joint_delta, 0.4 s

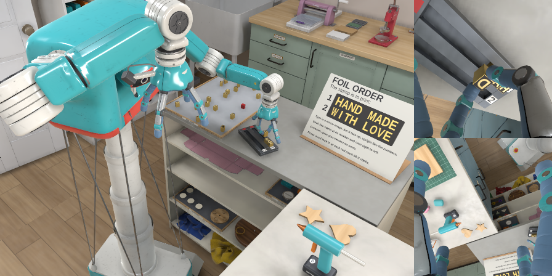R joints 98 78 -62 108 -63 107 147, 381 -300 523, 0 0 -100, 0 100 0, 126, tips 0 -73 123, 72 0 123, 0 72 123, -72 0 123. L joints 26 32 -21 80 -141 94 68, 466 343 63, 0 -1 -100, 67 74 -1, 15, tips 0 14 123, 90 0 114, 0 -14 123, -90 0 114. Torso joints 649. Base. Camera 699 -923 990, -29 74 -61, 93 36 1

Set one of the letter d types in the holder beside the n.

Rr500500500 L496502501505500499499486t500496499i501500499m500504498r497500498
